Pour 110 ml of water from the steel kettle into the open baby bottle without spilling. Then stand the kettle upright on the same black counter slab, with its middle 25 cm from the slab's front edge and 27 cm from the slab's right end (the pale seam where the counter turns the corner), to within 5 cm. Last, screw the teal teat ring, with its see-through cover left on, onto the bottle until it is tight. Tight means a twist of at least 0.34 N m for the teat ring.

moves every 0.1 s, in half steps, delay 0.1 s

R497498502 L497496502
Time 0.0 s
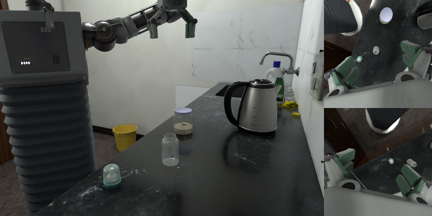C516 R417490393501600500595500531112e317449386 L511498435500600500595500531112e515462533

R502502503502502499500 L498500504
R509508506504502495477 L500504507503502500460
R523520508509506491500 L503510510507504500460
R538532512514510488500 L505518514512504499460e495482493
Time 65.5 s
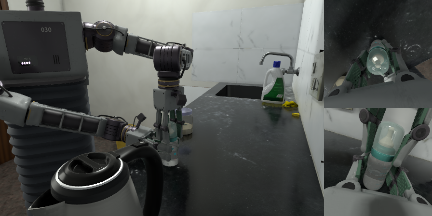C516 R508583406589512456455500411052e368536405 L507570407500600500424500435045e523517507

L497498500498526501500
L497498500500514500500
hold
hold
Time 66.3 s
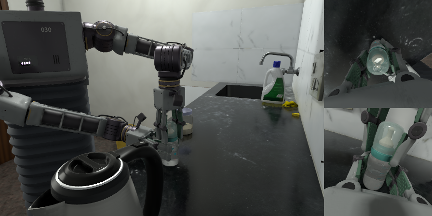C516 R508583406589512455455500411052e368536405 L508570407499600500417500445045e523517507

L497496502500500500500
hold
hold
hold
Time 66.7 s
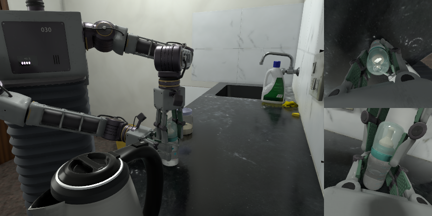C516 R508583406589512456456500410052e368536405 L508570408499600500417500444045e523517507

R497496502500498500535 L497496500500502500524
hold
R497496500
hold
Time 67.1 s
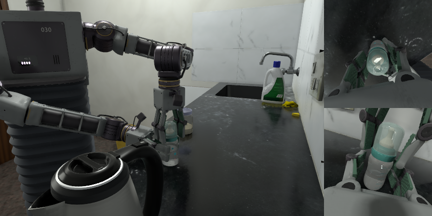C516 R508583407589512457456501410079e368536405 L508570407499600500417500445067e523517507

hold
R492496503 L497492502
R486496505 L496486501499504498500
R475494510 L496468501
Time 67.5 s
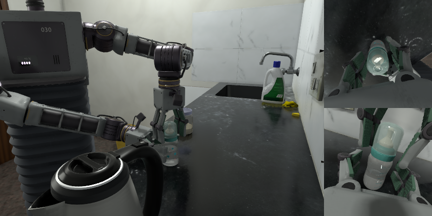C516 R508583407589512457456500410087e368536405 L508569407499600500416500445069e523517507

R464492515 L497450500500502500500
R455486522 L497430500
R445480527 L497416500
R442472529 L498410501
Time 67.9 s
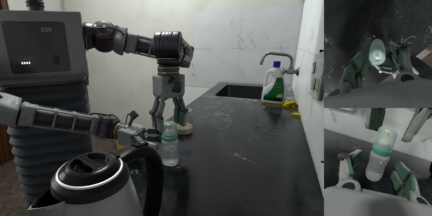C516 R500581410589512457456500410087e363536401 L507558407500600500415500447069e523515506

R441468527 L498414501
R452470522 L498428501
R467478516 L498450501
R484488509 L497472502
